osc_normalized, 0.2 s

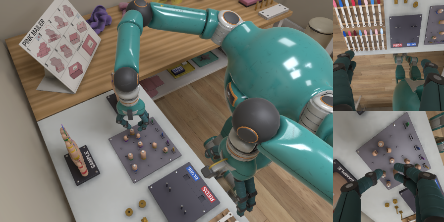R 517 -101 127, -1 -2 -100, -92 40 1, 21, tips 0 -20 145, 12 18 147, -12 19 146. L 411 254 302, 0 0 -100, 0 -100 0, 126, tips 0 75 145, 12 -74 147, -12 -74 147. Base. Camera 641 397 851, -28 -55 -79, -90 44 1

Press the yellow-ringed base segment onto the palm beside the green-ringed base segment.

[0.009, 0.215, -0.150, 0.006, -0.012, -0.037, 0.66, 0.000, 0.000, 0.000, 0.000, 0.000, 0.000, 0.000, 0.000, 0.000, 0.000, 0.000, 0.000, 0.000, 0.000, 0.000, -1.00, 0.000, 0.000, 0.000, 0.000, 0.000, 0.000, 0.000, 0.000, 0.000, 0.000, 0.000, 0.000]
